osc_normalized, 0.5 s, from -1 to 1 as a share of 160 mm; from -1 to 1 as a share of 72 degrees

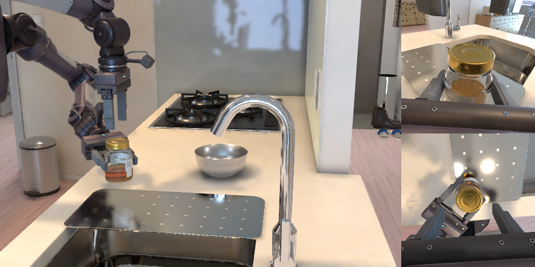R 500 75 199, 0 0 -100, 24 -97 0, 80. L 505 69 93, 80 -56 -21, -57 -82 0, 68. Camera 1168 -953 495, -38 88 -26, 92 40 -1

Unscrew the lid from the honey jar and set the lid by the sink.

[-0.008, -0.008, -0.017, 0.000, 0.000, 0.000, -0.45, 0.007, -0.001, -0.003, 0.000, 0.000, 0.000, 0.17]
